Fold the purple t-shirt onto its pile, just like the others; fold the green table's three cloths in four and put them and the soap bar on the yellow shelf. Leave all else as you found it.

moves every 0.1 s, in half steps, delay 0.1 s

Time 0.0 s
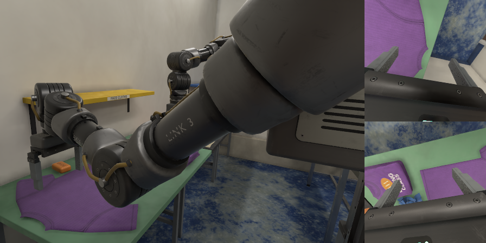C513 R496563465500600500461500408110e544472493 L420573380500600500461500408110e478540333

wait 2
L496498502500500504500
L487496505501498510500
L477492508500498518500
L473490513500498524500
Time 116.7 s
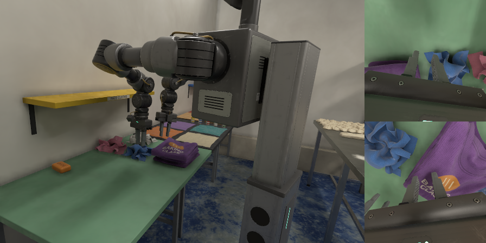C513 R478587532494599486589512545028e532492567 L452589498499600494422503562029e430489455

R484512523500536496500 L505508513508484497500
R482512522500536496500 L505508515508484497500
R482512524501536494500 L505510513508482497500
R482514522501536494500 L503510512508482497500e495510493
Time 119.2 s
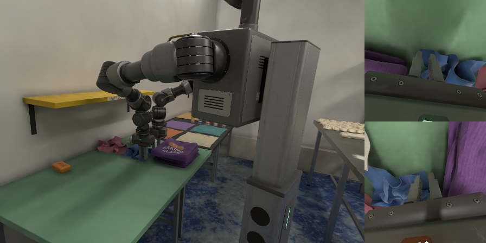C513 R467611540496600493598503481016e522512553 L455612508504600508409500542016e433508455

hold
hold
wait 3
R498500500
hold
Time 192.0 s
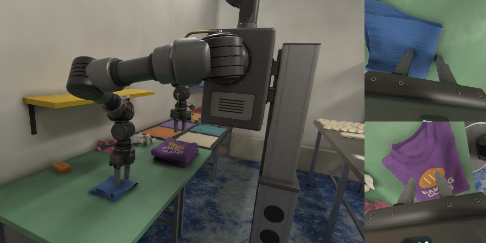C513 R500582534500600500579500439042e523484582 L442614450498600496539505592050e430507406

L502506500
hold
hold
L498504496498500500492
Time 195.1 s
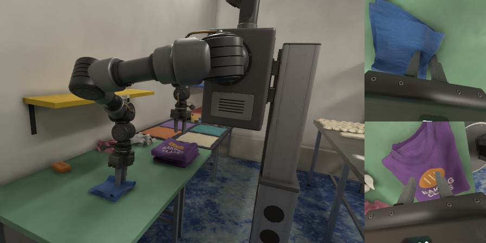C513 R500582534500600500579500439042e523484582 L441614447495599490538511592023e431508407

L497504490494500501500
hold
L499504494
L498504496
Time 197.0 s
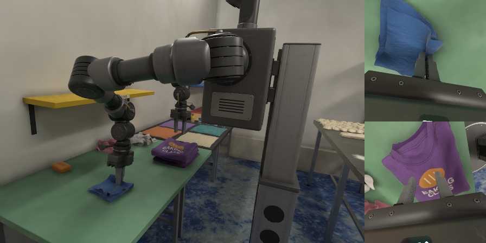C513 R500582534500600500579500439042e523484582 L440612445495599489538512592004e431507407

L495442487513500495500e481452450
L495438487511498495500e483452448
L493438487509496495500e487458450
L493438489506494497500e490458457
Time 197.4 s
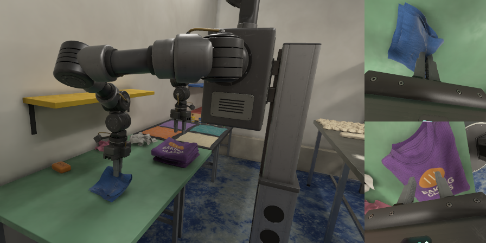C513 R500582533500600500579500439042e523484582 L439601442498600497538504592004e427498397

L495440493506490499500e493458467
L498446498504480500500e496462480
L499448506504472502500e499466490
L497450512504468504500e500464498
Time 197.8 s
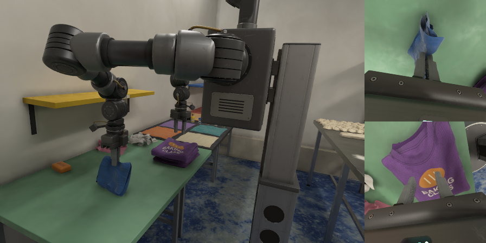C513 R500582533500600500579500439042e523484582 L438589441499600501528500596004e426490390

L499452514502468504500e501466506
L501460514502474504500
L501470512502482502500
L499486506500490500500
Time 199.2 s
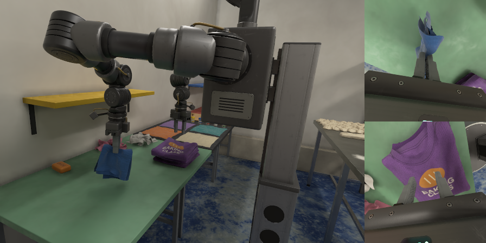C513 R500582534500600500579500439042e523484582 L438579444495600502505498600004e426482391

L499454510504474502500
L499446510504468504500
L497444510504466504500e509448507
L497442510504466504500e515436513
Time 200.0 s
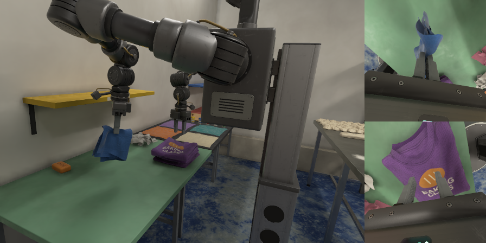C513 R500582534500600500579500439042e523484582 L437558448488599503464493593004e430464394

L497444506504466504500
L497442506506466503500
L497440506506466503500e522448496
L496442504506466505500e528438499
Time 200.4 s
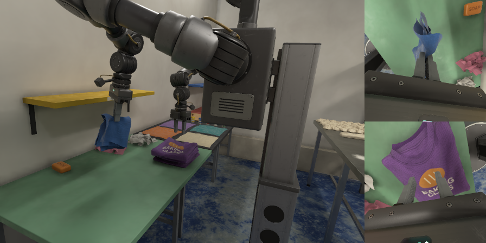C513 R500582534500600500579500439042e523484582 L437546449485599503442489581004e433454394

L498440504506466505500e528444499
L500440504506466505500e523456494
L498442504506466503500e522462496
L496442504506466503500e528454497
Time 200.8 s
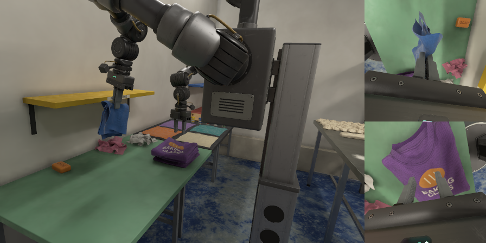C513 R500582534500600500579500439042e523484582 L436534450481598503425484564004e439442393

L496442504506466503500e534448497
L498442502506466505500e533452495
L498440502508466505500e529460493
L498438502510466505500e533456491
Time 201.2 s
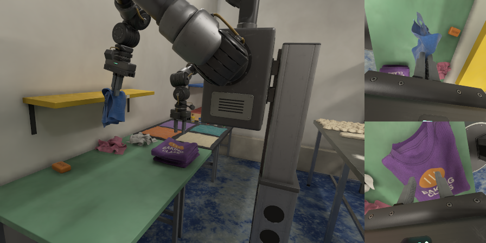C513 R500582534500600500579500439042e523484582 L435522451478598502412480543004e445433392

L496438502510466503500e541452492
L496438502508466503500e539458492
L498440502508466505500e531468493
L498442502508468505500e527472495
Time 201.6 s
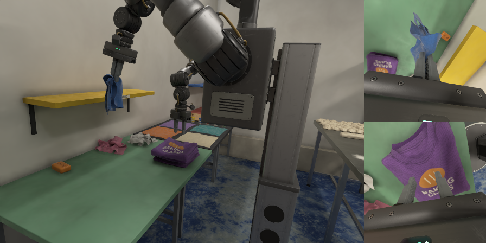C513 R500582533500600500579500439042e523484582 L435509451475597502405475519004e452424390

L498454500508474503500e525476494
L498466500506480503500e522478496
L498482500e514486499
Le506496501
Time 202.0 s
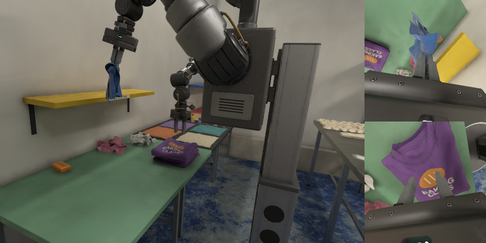C513 R500582534500600500579500439042e523484582 L434499451472596502404472499004e458418389

hold
hold
hold
hold
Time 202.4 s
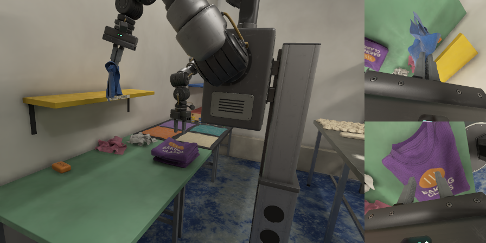C513 R500582534500600500579500439042e523484582 L434499452472596502404472497004e459418389

hold
hold
L500500500500498500500
hold
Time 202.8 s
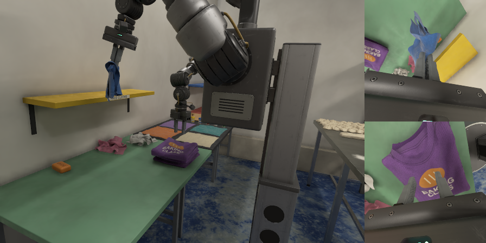C513 R500582534500600500579500439042e523484582 L434499452472596502404472497004e459418389

B503500493
B508500480
B514500464
R500502504 B519499451
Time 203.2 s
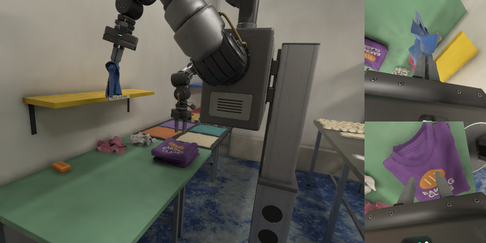C513 R501582535500600500578500437042e525484583 L434498455472596503404472499004e456418393

L499502508 B524499439
R502502504500502500500 B527498433
L502500504500502500500 B528498429
B528498429
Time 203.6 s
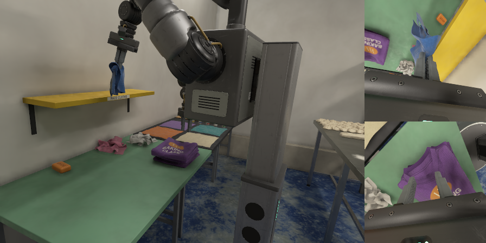C513 R511582549500600500565500424042e543484592 L430499482473596507405472516004e442418416

B527498433
B524498439
B520499450
L500498496 B515499462
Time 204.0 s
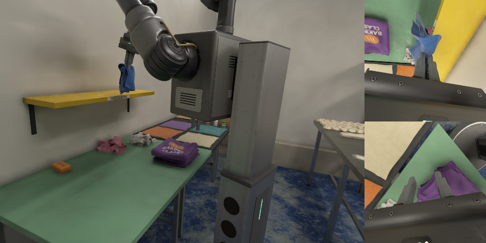C513 R526582563500600500548500412042e566484598 L433499513475596513411472535004e431418447

B509499477
L499498492
R496496496 L499498492
L499498494
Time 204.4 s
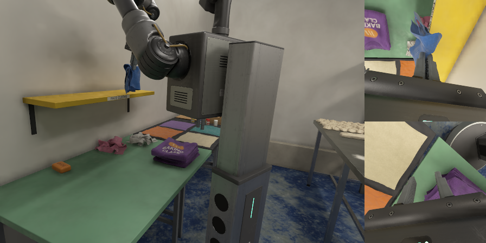C513 R532583567500600500541500409042e575484599 L436499525476596515414472542004e428418459

hold
R502502502
R502502502
hold
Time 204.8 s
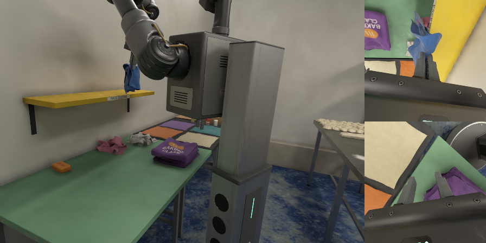C513 R531582567500600500541500409042e574484599 L435499524476596515414472542004e428418458

hold
hold
hold
B500500500
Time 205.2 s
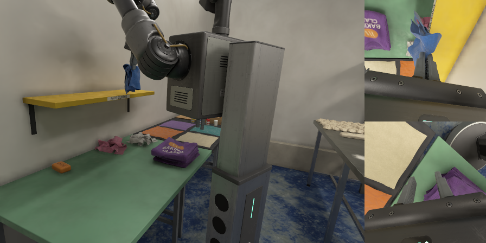C513 R532582567500600500541500409042e574484599 L435499524476596515414472542004e428418458

hold
hold
hold
hold
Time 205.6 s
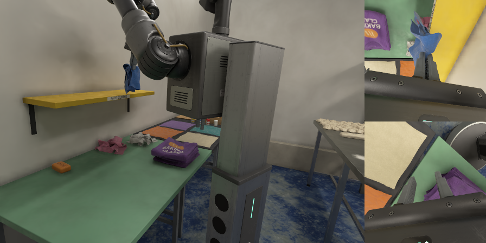C513 R532582567500600500541500409042e574484599 L435499524476596515414472542004e428418458

hold
hold
hold
L507502513
L515504528498500500500
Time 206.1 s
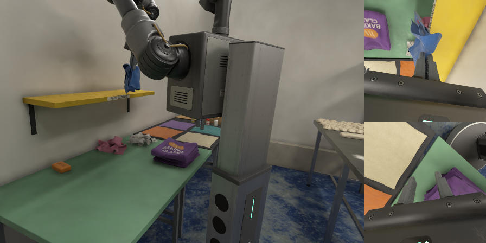C513 R532582567500600500541500409042e574484599 L435499524476596515414472542004e428418458

L522508544498498500500
L527512555498498500500
L528514559498498500500
L527514557496498500500
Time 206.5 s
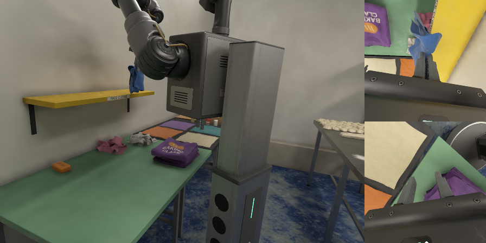C513 R532582567500600500541500409042e574484599 L440501534476596513413473542004e433420467

L525516555496498500500
L523518554498498502500
L517524556500498502500
L507528555502498502500e536524546
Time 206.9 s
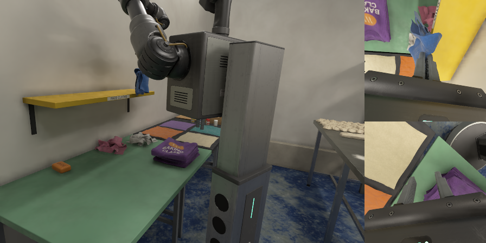C513 R531582567500600500541500409042e574484599 L445504546476597510412474541004e442424479

L493532552502498502500
L478534544504498504500
L461534534504498504500
L449530527503500506500
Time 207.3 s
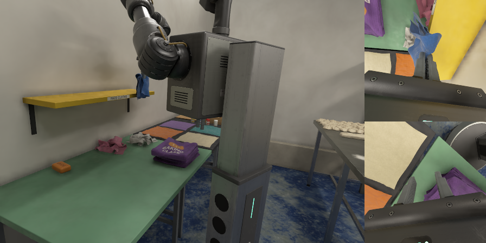C513 R532582567500600500541500409042e574484599 L443511556474596511412472539004e447430488

L441526524505500509500
L443524525505500509500
L443524525505500509500
L443526525505500511500
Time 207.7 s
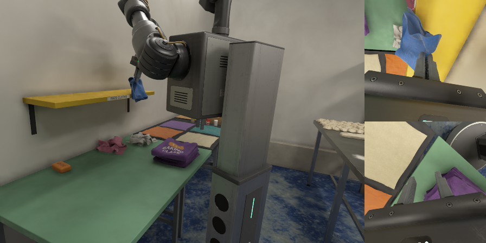C513 R531582567500600500541500409042e574484599 L431517561469594513414466538004e444436491

L445526525505500511500
L445528525505502511500e486536519
L443524525505502513500e486536517
L444522523505500513500e486538517
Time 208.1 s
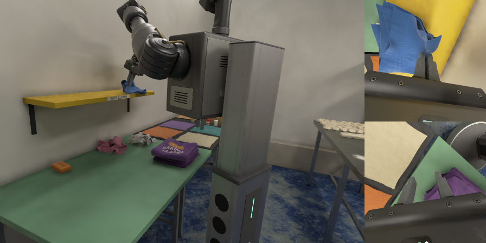C513 R532582567500600500541500409042e574484599 L419522566462591516417459537004e442442495

L452516519505500513500e487534513
L464510515505500511500
L481504508
hold
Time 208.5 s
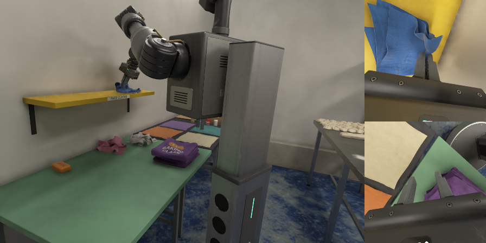C513 R531582567500600500541500409042e574484599 L410525570456588519420452536004e439449497

hold
hold
hold
L490506503500500502500
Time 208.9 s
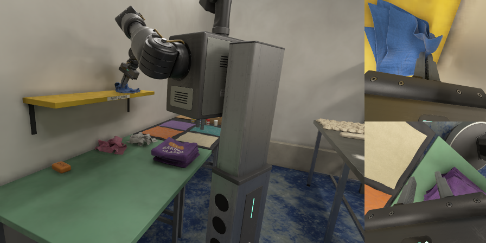C513 R532582567500600500541500409042e574484599 L410525570455587519420451536004e439449498

L481514506502500504500
L485512507
hold
L500500500
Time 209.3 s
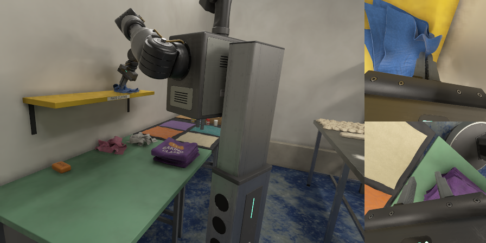C513 R531582567500600500541500409042e574484599 L407527571454587519421450535004e439451498

hold
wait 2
L500500500500500500522
hold
hold
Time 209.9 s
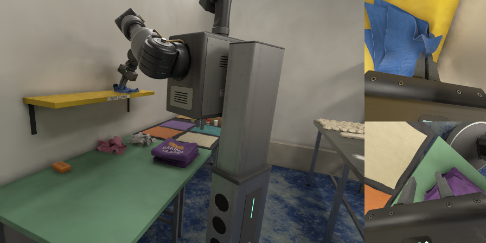C513 R532582567500600500541500409042e574484599 L407527571454587519421450535004e439451498

hold
hold
hold
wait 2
L502486498
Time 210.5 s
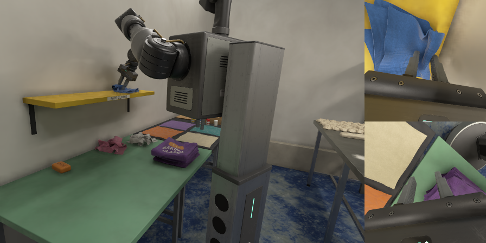C513 R532582567500600500541500409042e574484599 L408527571454586519421450535026e439451498

L506472497
L513458493500500498500
L521452488
L530454483498500498500
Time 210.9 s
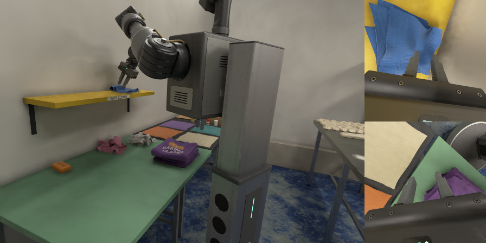C513 R531582567500600500541500409042e574484599 L409523571454587520421450535026e440448497

L538462480496500496500
L540468478497500494500
L541470476
L534476479498498496500
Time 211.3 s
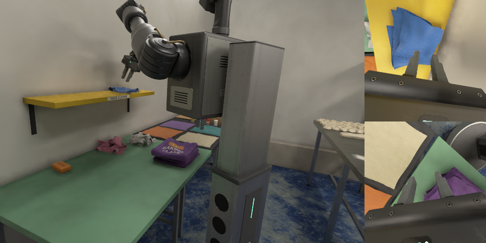C513 R532582567500600500541500409042e574484599 L416514567457588518420453536026e441442494

L524484484
L513492491
hold
L500500500
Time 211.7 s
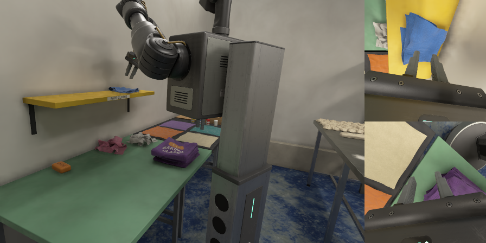C513 R532582567500600500541500409042e574484599 L422510564458589518418454536026e442438492

hold
hold
L514498483498502498516e497486488
L529496467496502496500e498470476
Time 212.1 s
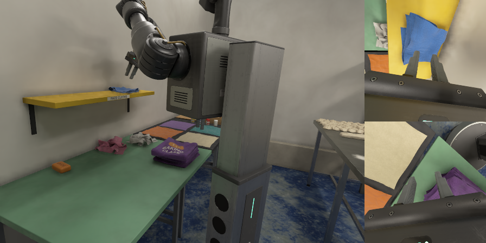C513 R532582567500600500541500409042e574484599 L422510564458589517418455536026e442438492

L543496450497502492500e495460465
L552498441495502489500e490464463
L556504437495502489500e483474466
L556512437493504489500e487476469
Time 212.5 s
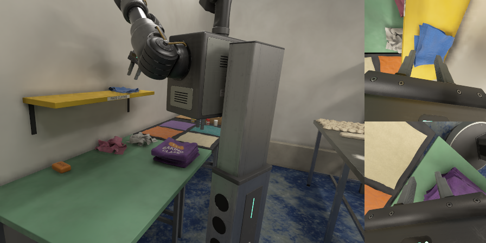C513 R532582567500600500541500409042e574484599 L430510555463591516417459538042e441431486

L552528443493504489500e492480475
L547542448493504491500e489494487
L536542459495502493500e484506496
L525534472497502494500e486510501
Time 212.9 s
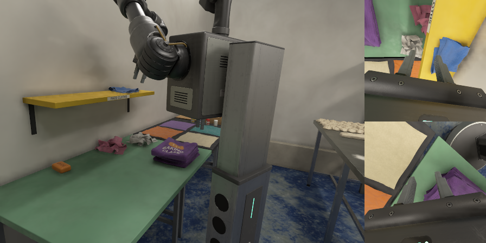C513 R532582567500600500541500409042e574484599 L441515543469594513416466542042e439427481

L511520487
hold
hold
hold
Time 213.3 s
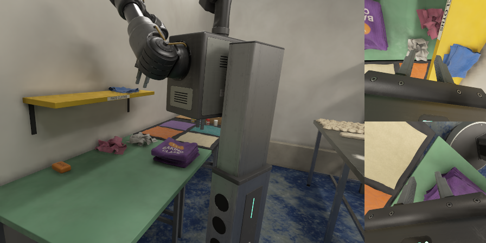C513 R531582567500600500541500409042e574484599 L444520539472595512415469543042e437429481

R492500503500494500500 L510520497
R479500508498486502500 L519542494498500498500
R466500515498480502500 L527564493497500494500
R458500518496476502500 L528576497497500492500
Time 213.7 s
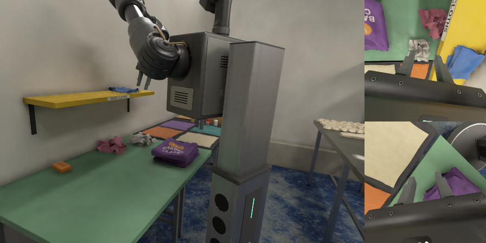C513 R530582567499600500546500411042e573484599 L446524539472595512415470543042e436431483

R454500520496474502500 L526584501499500494500
R452500521498474502500 L520588504499500494500e496556540
R449500525498474504500 L515586510e500556538
R447502525498474504500 L510584517500498496500e502560538
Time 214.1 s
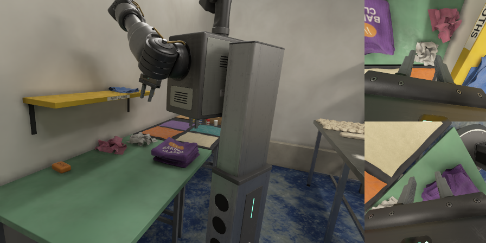C513 R520582571499600497561498421042e569484598 L451541539477597510414475544042e435442491

R445504527497476506500 L508586523
R445504527499478506500 L509584527500498498500
R445504527499478506500 L507584527500498498500
R443504525499476506500 L507582527500496498500
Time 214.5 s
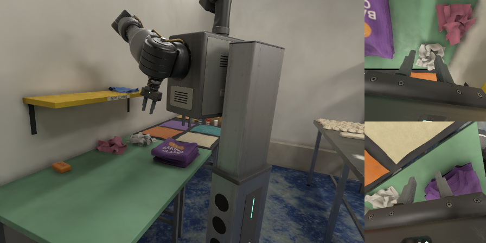C513 R509583577496600495574499432042e563485598 L453559543479597509413477543042e436455499

R441506524499476506500e461498492 L505584527
R442508522499478506500 L501582526502496500500e504582522
R440510522499480506500 L495584528502496500500e500590518
R442514520502480504500 L489580527502496500500e497592512
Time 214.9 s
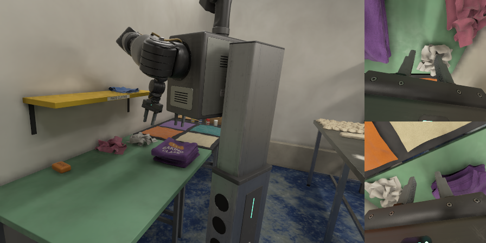C513 R497584582493600493584502446042e555485596 L454576549479597508411478540042e438471505

R452514515502482504500 L488566523e495580506
R465512509502488504500 L489546515502498500500e490564501
R483506504502494502500 L493524505
hold
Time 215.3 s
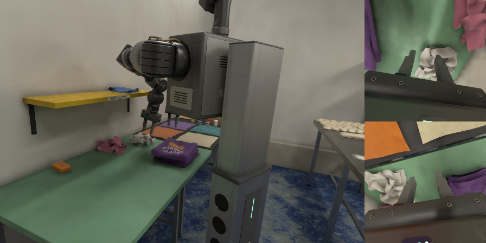C513 R487587585491599492590505457042e547487593 L452590554479597509410477538042e437488507

R502500498500500500500 L500498500500500500500
R500500498 L500498500
hold
L498506502500496498488
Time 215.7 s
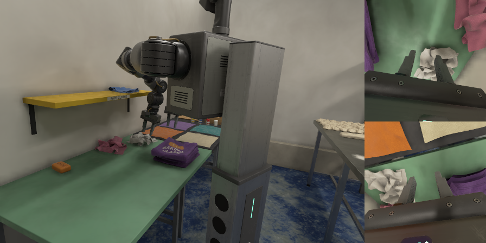C513 R487587585491599493590505458042e546487593 L451591554479597509410477538042e437490506

L493514505502488498500
L491522509504478496500
L489530513506470497500
L487536515506468497500
